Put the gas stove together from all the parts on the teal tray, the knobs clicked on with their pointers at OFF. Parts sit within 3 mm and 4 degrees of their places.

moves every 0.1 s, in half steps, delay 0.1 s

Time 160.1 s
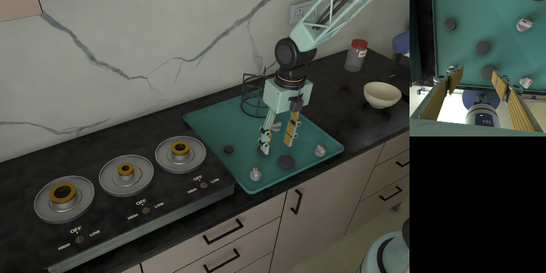C540 R557694471498600500589502546082e601517411

R547540505
R526536503501498496500
R509522502
R502508501501500496500
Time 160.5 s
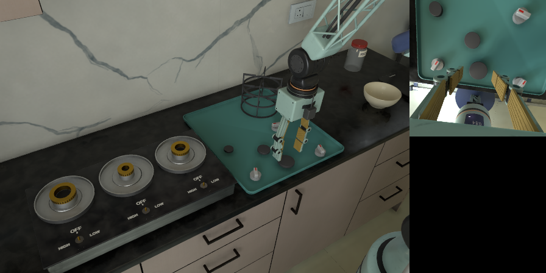C540 R566702472498600500587502550082e602518417

R500500500
hold
R500502500
R500514500
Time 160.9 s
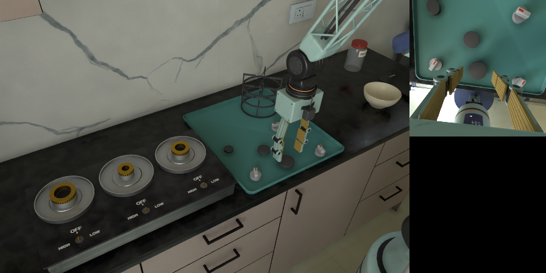C540 R566702472500600500587500550082e601519418

R500526500
R500532500
R500530500
R500524500
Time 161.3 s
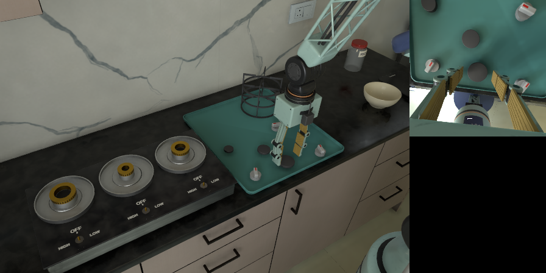C540 R566708472500600500587500550082e599521422

R500514500
R500506500
hold
hold
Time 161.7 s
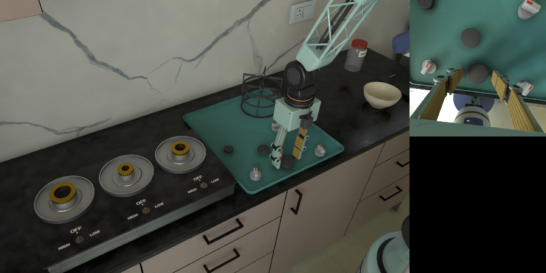C540 R566711472500600500587500550082e597522425

R500500500500500500471
hold
hold
hold
hold
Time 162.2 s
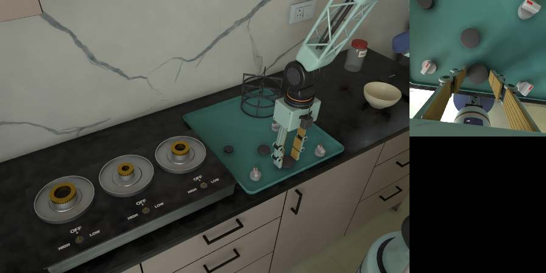C540 R566711472500600500587500550059e597522425

hold
R500500500500500500491
hold
hold
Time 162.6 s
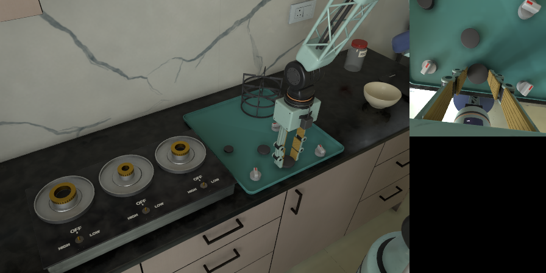C540 R566711472500600500587500550058e597522425

R498482499
R496460499
R481434492
R461422488
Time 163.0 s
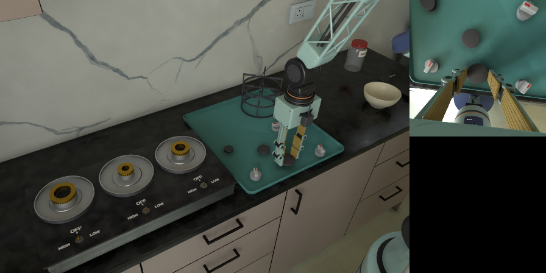C540 R566707472500600500587500550058e599521421

R437426479
R415442474
R402460468
R397470467
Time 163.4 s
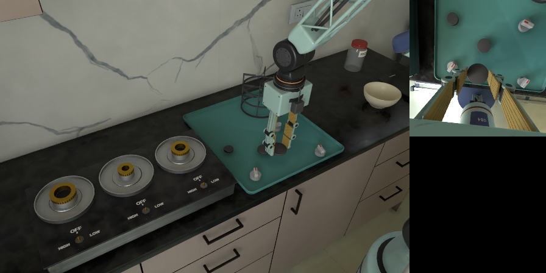C540 R553692468501600501587498550058e600516408

R396480466
R396486466
R393490466
R393490466
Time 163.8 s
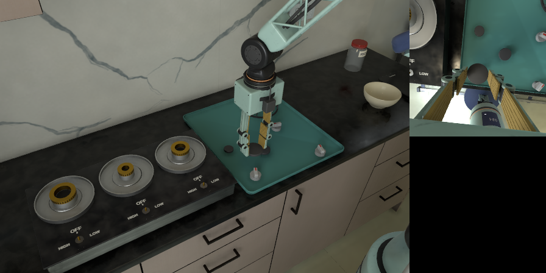C540 R531686460502600501587498550058e591518405

R393490466
R393490466
R393490466
R393490466
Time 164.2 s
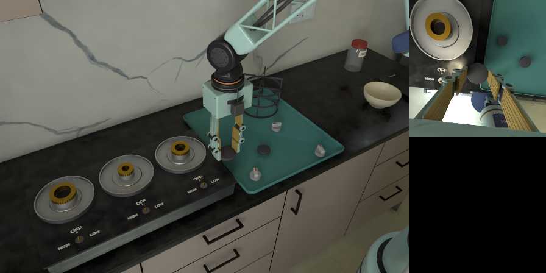C540 R508684453502600501587498550058e580521403

R393490466
R393490466
R395490467
R395490467
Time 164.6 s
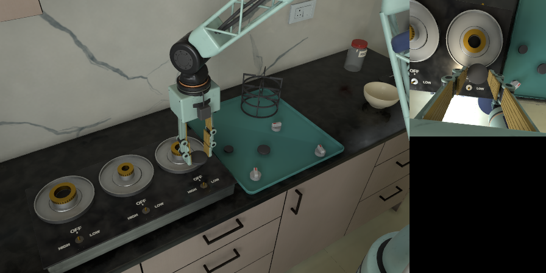C540 R485681446502600501587498550058e568525402

R393492466
R393492466
R393492466
R392490468
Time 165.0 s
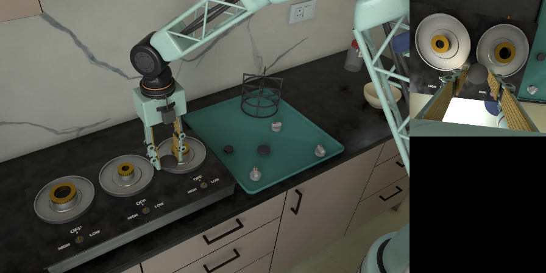C540 R463679438502600500587498550058e554532400

R392490468
R395492467
R393492466
R393492466
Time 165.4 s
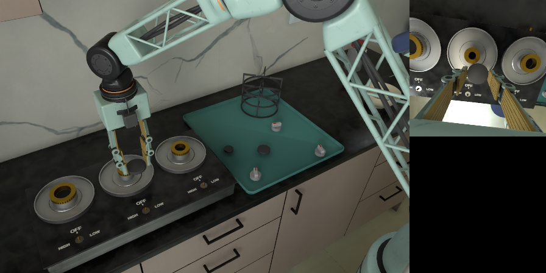C540 R440676431502600500587498550058e540541398

R393490466
R395492467
R393492466
R395496467
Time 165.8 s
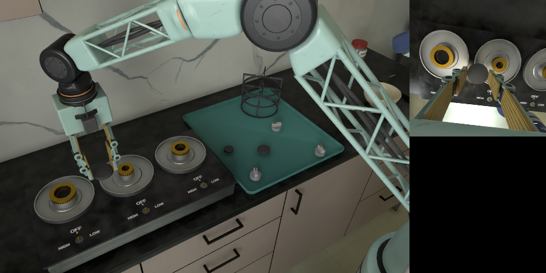C540 R417674424502600500587498550058e524553396

R397506467
R406518472
R434530482
R465532489
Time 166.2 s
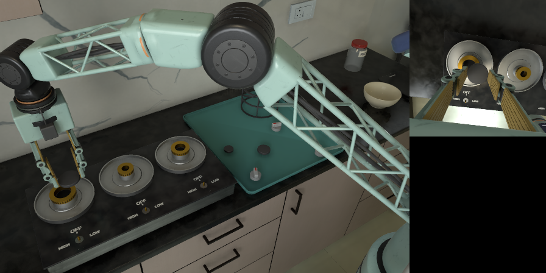C540 R395674417502600500587498550058e508570393

R487520497
hold
R500500503
R500500500
